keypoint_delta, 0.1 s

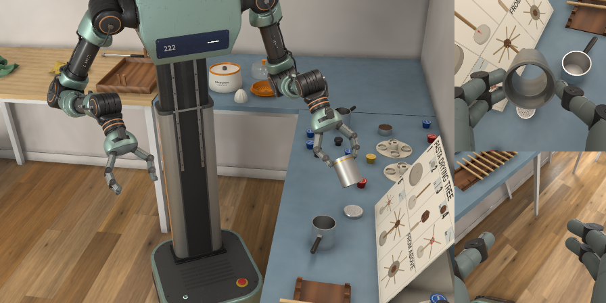R -277 764 1152, 37 64 -67, -88 0 -48, 83, tips 0 -51 145, 12 50 147, -12 50 147. L 287 783 1264, 32 70 -63, -95 25 -20, 52, tips 0 35 145, 12 -34 146, -12 -34 146. Base. Camera 999, -2 51 86, 100 4 0

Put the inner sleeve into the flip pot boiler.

R500500500504500503496500499t500500500i500500500m500500500 L487497464498522536472538531t500486497i500512498m500511498 B500500500
